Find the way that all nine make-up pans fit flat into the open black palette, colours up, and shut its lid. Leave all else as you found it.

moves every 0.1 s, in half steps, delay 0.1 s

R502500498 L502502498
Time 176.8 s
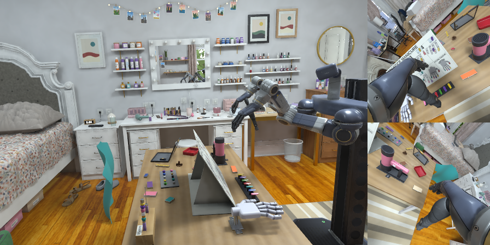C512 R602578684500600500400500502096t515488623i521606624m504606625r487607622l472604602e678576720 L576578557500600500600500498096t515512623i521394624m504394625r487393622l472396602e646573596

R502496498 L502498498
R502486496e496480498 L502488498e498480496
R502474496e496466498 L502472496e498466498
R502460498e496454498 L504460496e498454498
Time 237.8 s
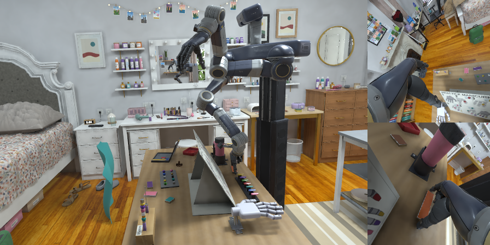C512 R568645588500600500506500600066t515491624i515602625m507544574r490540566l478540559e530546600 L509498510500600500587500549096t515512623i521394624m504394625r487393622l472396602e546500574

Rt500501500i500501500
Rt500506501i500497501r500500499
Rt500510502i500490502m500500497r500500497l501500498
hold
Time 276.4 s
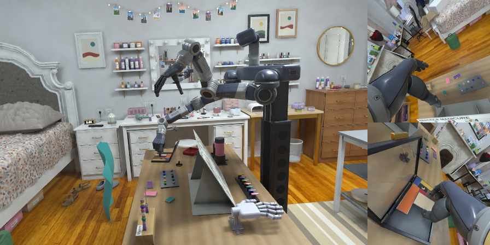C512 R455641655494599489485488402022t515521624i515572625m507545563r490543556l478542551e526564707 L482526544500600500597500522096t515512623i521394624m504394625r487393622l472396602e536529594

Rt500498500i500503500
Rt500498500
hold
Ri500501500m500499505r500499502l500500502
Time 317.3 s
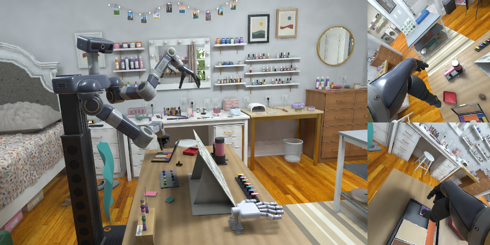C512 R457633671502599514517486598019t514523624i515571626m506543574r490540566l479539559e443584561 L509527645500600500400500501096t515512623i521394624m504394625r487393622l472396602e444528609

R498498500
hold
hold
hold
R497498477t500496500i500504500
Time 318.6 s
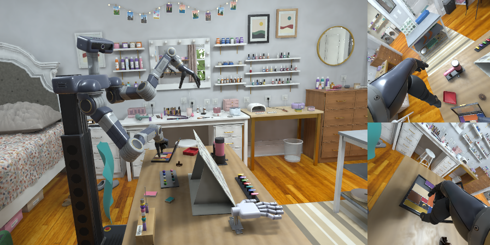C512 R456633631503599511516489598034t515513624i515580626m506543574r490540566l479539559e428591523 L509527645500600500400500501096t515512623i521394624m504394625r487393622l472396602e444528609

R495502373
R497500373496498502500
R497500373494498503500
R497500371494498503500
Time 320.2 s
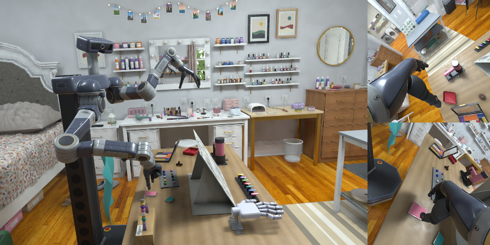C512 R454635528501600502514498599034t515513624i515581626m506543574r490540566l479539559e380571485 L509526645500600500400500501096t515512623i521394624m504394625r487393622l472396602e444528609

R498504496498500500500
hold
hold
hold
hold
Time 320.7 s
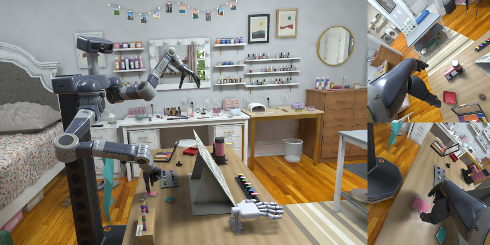C512 R453637526500600500514500599034t515513624i515581626m506543574r490540566l479539559e380570485 L509526645500600500400500501096t515512623i521394624m504394625r487393622l472396602e444528609

hold
R500498504
hold
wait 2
R496510502
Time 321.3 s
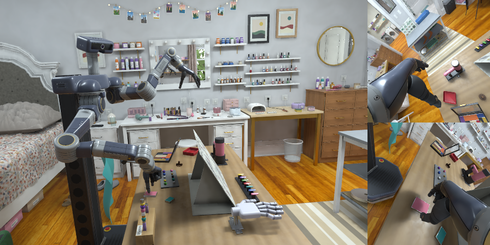C512 R454637526500600500514500599034t515513624i515581626m506543574r490540566l479539559e380570485 L509526645500600500400500501096t515512623i521394624m504394625r487393622l472396602e444528609

R496520500
R496524500
R496524502
R498522502
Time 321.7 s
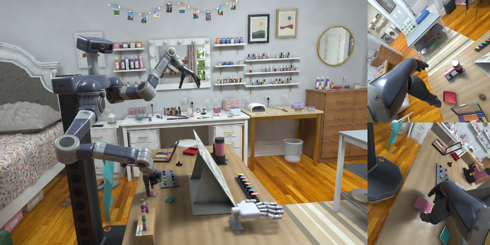C512 R453642526500600500514500599034t515513624i515581626m506543574r490540566l479539559e380573486 L509526645500600500400500501096t515512623i521394624m504394625r487393622l472396602e444528609

R498516502
hold
R498502502
hold
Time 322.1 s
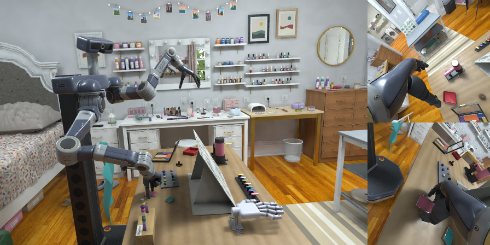C512 R453644526500600500514499599034t515513624i515580626m506543574r490540566l479539559e380574487 L509526645500600500400500501096t515512623i521394624m504394625r487393622l472396602e444528609

hold
Rt500509500i500492500
R498500500t500513500i500488500
Ri500488500
R498500500t500504499i500495499m500500499
Rt501507499i501492498m500500497r500500497l500500498
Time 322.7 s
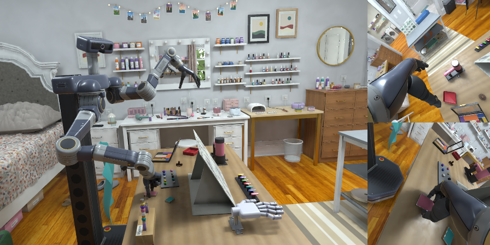C512 R453644526500600501514499599021t515522625i515573626m506543574r490540566l479539559e380574487 L509526645500600500400500501096t515512623i521394624m504394625r487393622l472396602e444528609

Ri501491498l501500497
Rt501509499m500500497r500500497
Rm500500497r500500497l501501497
Rm500500497r500500497
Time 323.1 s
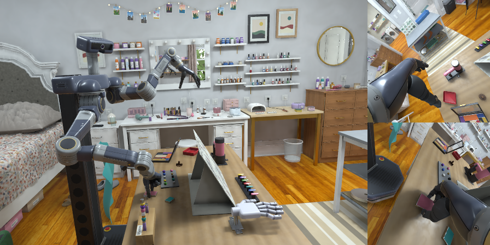C512 R453644525500600500514500599020t515522624i515572625m506543571r490540563l479539557e380574487 L509526645500600500400500501096t515512623i521394624m504394625r487393622l472396602e444528609

Rm500500497r500500497l500500498
Rm500500497r500500497l500500498
hold
Rm500500497r500501497l500501498
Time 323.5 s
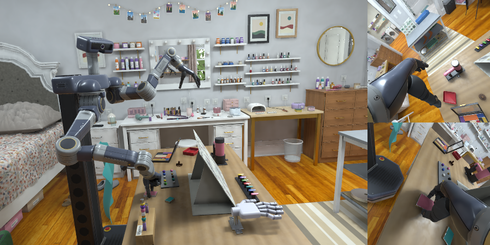C512 R453644525500600500514500599020t515522624i515572625m506544566r490540559l479540553e380574487 L509526645500600500400500501096t515512623i521394624m504394625r487393622l472396602e444528609

R500488502
R500468504500502500500e501482490
R502446516502510502500t500508498m500501498r499501499l500501499
R508430537502522502500
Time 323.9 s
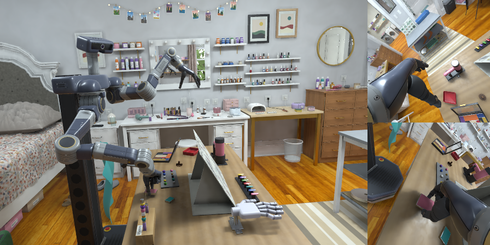C512 R453640526500600500515500599020t515522624i515572625m506544564r490541557l479541552e380572486 L509526645500600500400500501096t515512623i521394624m504394625r487393622l472396602e444528609

R516430566502530502500
R526444592502532502500e525492495
R532462608504534502500e544502499
R533476615506536503500e554514506
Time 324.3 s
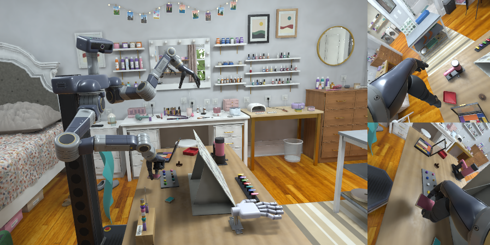C512 R459626545498600502540499592021t515522624i515572625m506545563r490542556l478541551e384569484 L508526645500600500400500501096t515512623i521394624m504394625r487393622l472396602e444528609

R531488616506536501500e563520513
R529494616504534500500e570532524
R526496620504534500500
R522498621504536500500
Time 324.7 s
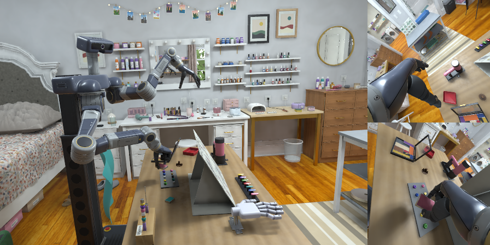C512 R465624567497600506559497580021t515522624i515572625m506545563r490542556l478541551e395573487 L509526645500600500400500501096t515512623i521394624m504394625r487393622l472396602e444528609

R516500621504536500500
R510500622504536498500
R500500623504536498500
R492500622504536498500
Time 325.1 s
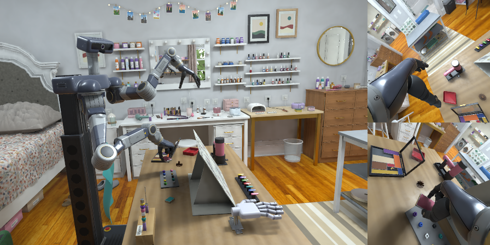C512 R469624597499599510580494559021t515522624i515572625m506545563r490542556l478541551e412592508 L509526645500600500400500501096t515512623i521394624m504394625r487393622l472396602e444528609

R486502617504536498500
R481504613502534500500e537534611
R475504608502532500500e553510601
R472502605504532498500e555498601
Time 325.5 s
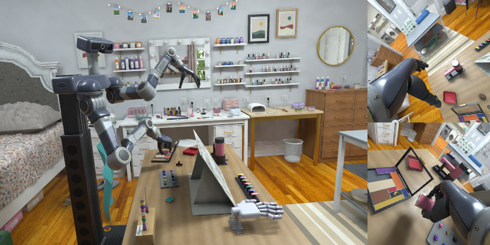C512 R466624622502599513593494537021t515522624i515572625m506545563r490542556l478541551e421599532 L508526645500600500400500501096t515512623i521394624m504394625r487393622l472396602e444528609

R468500605504534496500e548492608
R461500606504534496500e541484617
R457504610504532496500e530478626
R457510612504532496500e517472633
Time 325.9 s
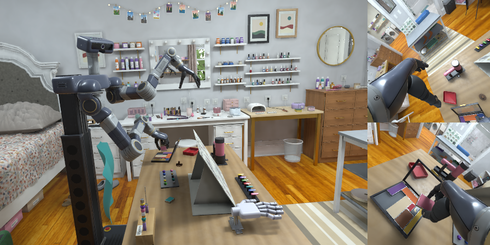C512 R459625645507599514599491513021t515522624i515572625m506545563r490542556l478541551e430596558 L509527645500600500400500501096t515512623i521394624m504394625r487393622l472396602e444528609

R457520610504534498500e499468633
R463536592504530498500e481472615
R470550571504526496500e472478587
R481550540504520496500
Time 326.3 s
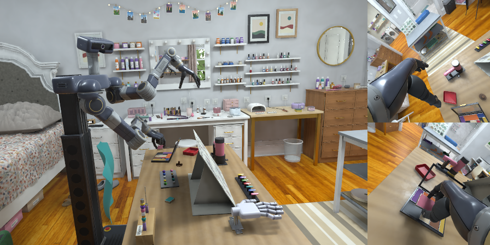C512 R452633665512598515599489489021t515522624i515572625m506545563r490542556l478541551e428590583 L509526646500600500400500501096t515512623i521394624m504394625r487393622l472396602e444528609

R490540515502512498500
R498522502502506500500
hold
hold
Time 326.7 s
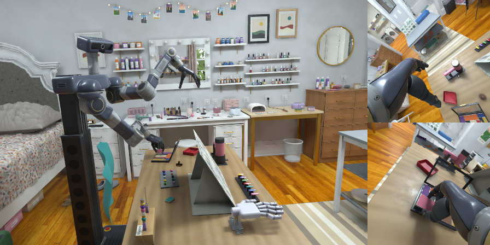C512 R451638668514598515598489483021t515522624i515572625m506545563r490542556l478541551e425590587 L509527645500600500400500501096t515512623i521394624m504394625r487393622l472396602e444528609

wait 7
R498498498
hold
R498500498
hold
R498500498498500500500
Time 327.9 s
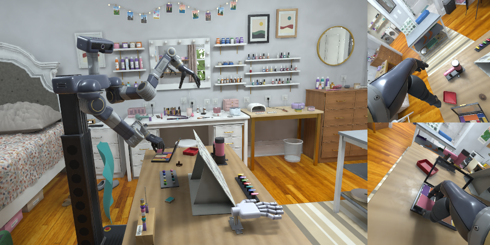C512 R451638667514598515598489483021t515522624i515572625m506545563r490542556l478541551e425590586 L509527645500600500400500501096t515512623i521394624m504394625r487393622l472396602e444528609

R498502498494502501500
R500504498490504503500
R500510498492502503500
R496514498
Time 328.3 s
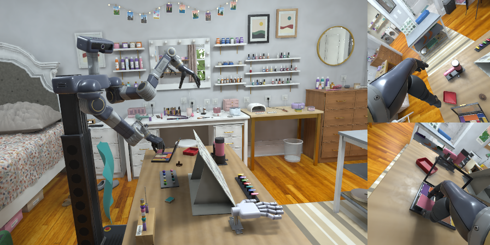C512 R452640667512599510598489482021t515522624i515572625m506545563r490542556l478541551e425589588 L509527645500600500400500501096t515512623i521394624m504394625r487393622l472396602e444528609

R495510495
R495502493
R495500493
hold
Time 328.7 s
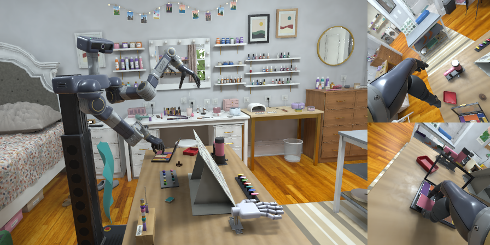C512 R451641666512599509598490482021t515523624i515572625m506545563r490542556l478541551e424589588 L509527645500600500400500501096t515512623i521394624m504394625r487393622l472396602e444528609

hold
Rt500506499i500493499r500501499
Rt500502500i500498500r500501500
Rt500499500i500501500r500499500
Rt500498500i500502500r500499500
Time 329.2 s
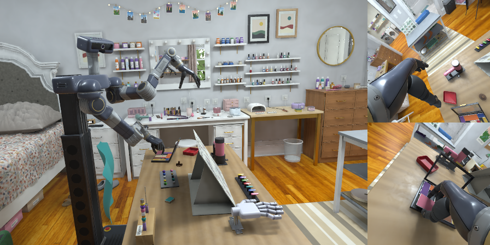C512 R451641666512599509598490482022t515522624i515573626m506545563r490542556l478541551e424589588 L509527645500600500400500501096t515512623i521394624m504394625r487393622l472396602e444528609

Rt500498500i500502500
hold
Rt500498500m500499505r500499504l501498502
Rm500500506l501498505
